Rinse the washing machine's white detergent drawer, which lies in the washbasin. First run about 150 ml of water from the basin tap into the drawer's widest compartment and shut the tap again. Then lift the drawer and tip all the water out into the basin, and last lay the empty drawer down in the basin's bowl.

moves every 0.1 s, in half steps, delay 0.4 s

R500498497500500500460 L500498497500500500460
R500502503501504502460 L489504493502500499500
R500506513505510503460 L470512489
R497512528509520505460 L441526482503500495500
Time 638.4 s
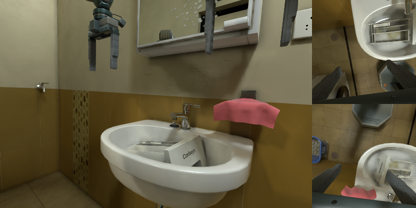C505 R546476331500600500419500559128e589425259 L447482395500600500581500441128e377400348

R497518544515528508460 L414538475504500492500
R497522552516534510483 L398548471505500491500
R496524555517536512500 L391552469505500491500
R499524555519536510500 L392552467504500492500
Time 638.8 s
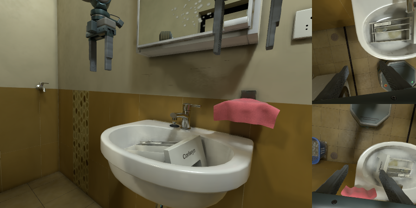C505 R546477334498600502423497563059e589426260 L443484394501600501581500441088e371403347

R498526554519536510500 L395552468504500492500
R498522548518532509500 L406546469502500493500
R498518538515526508500 L421540474503500495500
R499516530514522507500 L435532478502500496500
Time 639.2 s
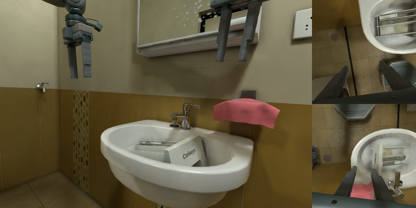C505 R545482344494599513438486577042e589431261 L423493389508600504581496441088e347418340

R499514527512520505500 L442528480502500496500e479694487
R497516531514522507500 L434532480502500496500e494692477
R497520537516526507500 L414540475502500496500e489670452
R496524542519530510500 L399546469503500495500e489656434
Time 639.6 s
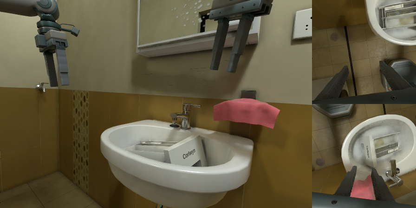C505 R545486352492597523454475585042e590435262 L409501385513599506580493441088e331449334

R496524548522534511500 L392550467503498495500e490640422
R497524552520534512500 L426546468503498495500
R498526554520534512500 L489538471503498495500
R500528557521534513500 L551528473503500495500
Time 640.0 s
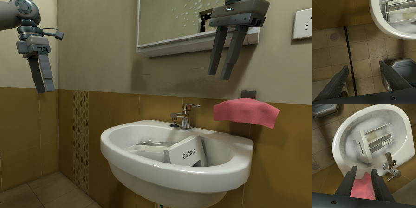C505 R544490359492594533469466589042e590438262 L396508382518598508580490440088e330484326

R503528560521536513500 L596522478
R503528563520536515500 L619518477503500495500
R504526567518536516500 L626518476503500495500
R505524571517536517500 L627518475504500492500
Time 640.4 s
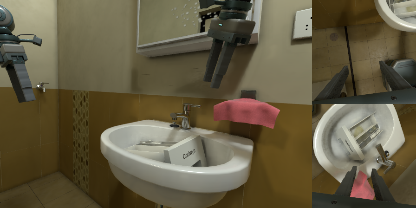C505 R544495370494588548494452587042e590443264 L393516376522597511580488441088e330499318

R507522577514536517500 L629516476502500490500
R510520578514534517500 L621514477502500490500e529458557
R512516574511530517500 L610512479502500490500
R512514568510528515500 L601512481504500492500
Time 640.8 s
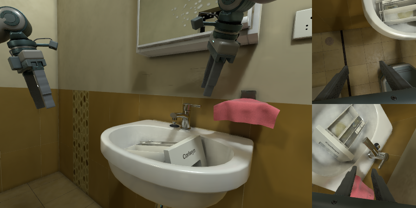C505 R544500381497582557515444582042e587450268 L413520373524596513579488440088e332493325

R511510561507526512500 L606514480504500492500
R512508552506522511500 L616514479504500492500e603580555
R508506535504514507500 L626516479504502492500
L630516478504502492500
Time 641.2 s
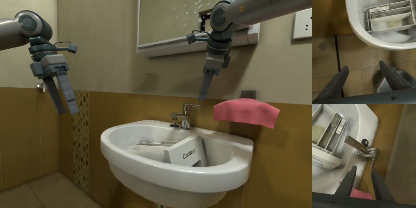C505 R546503395500579562536442573042e580455275 L433523370528595514579485440088e338488335

L631516477504500492500
L630516475504500492500
L627516475504500492500
L626516476504500492500
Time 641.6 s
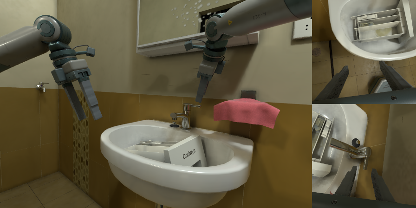C505 R547505403502577563547443568042e574457279 L454526367532593516578483440088e358502344

L627516478504500492500e609526521
L627516478504500492500e606518518
L627516478504500492500e602510517
L626518476504500492500e604518507
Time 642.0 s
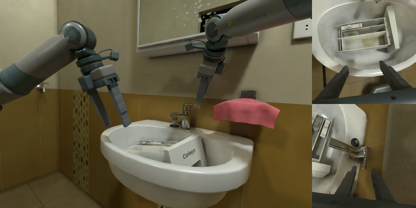C505 R548505403502577564547443568042e574457279 L477530363536591518577481440088e381513350

L610514479505500493500
L587510482505500493500
L554506489
hold
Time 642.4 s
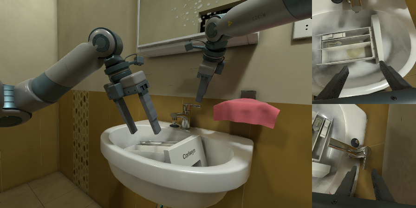C505 R547505403502577564547443568042e574457279 L500533360540589519577479439088e400516353

L506498498
hold
hold
hold
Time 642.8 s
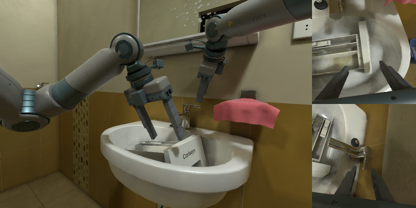C505 R548505403502577564547443568042e574457279 L511535358542588521576478439088e410518352

hold
R499496496
R501494494 L499496496
R501494494
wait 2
L508510506497502500500
